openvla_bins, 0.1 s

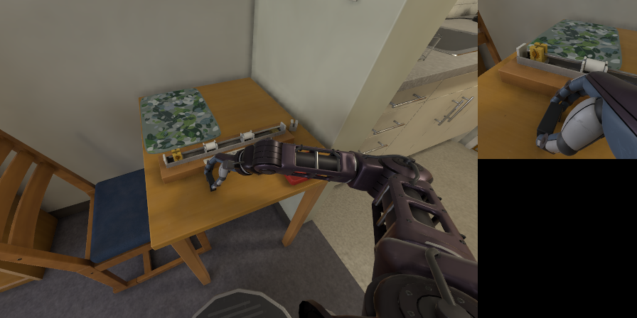R -77 56 528, -53 73 44, -40 -67 63, 40, tips 13 14 105, 20 67 105, 6 67 105, -9 35 48, -18 35 43. Base. Head -15 47. Camera 1207, 0 -68 -73

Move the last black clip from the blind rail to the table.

128 127 127 128 128 128 154 128 124 128 128 131 128 128 131 128 128 128 128 128 128 128 128 128 128 128 128
